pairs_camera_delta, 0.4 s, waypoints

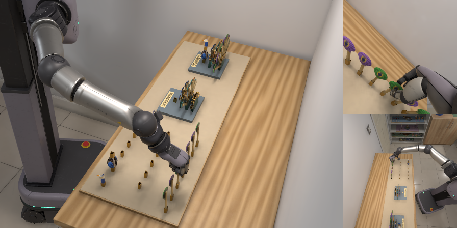R 20 162 1193, -1 65 76, 92 31 -25, 2, tips 13 27 105, 14 47 106, 5 36 62, -9 33 55. Base. Camera 1015, 6 -74 -67

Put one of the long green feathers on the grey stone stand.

position x=+1 y=-6 z=-6 grip=-2 thumb thumb_x=+1 thumb_y=+12 thumb_z=-4 index index_x=+2 index_y=-11 index_z=-5 middle middle_x=+0 middle_y=+0 middle_z=-4 ring ring_x=+0 ring_y=+0 ring_z=-4 | base forward=+0 left=+0 turn_left=+0.0
